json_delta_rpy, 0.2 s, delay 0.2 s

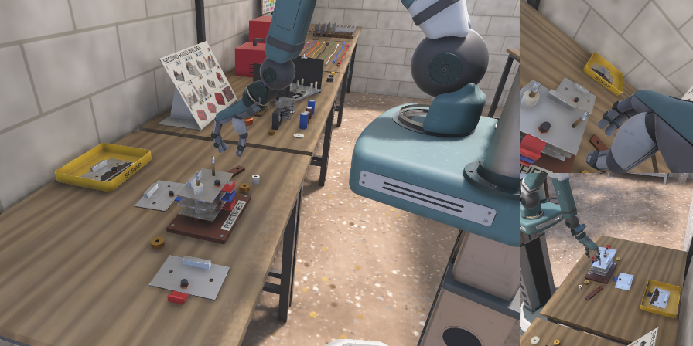R 494 45 160, 1 0 -100, 100 7 1, 35, tips 15 22 124, 24 72 126, 7 71 125. Base. Camera -23 687 552, 48 -73 -49, -83 -56 2

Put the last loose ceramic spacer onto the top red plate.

{"arm": {"position": {"x": 0.4, "y": -36.9, "z": -26.2}, "rotation": {"roll": 0.3, "pitch": 0.1, "yaw": -4.8}}}
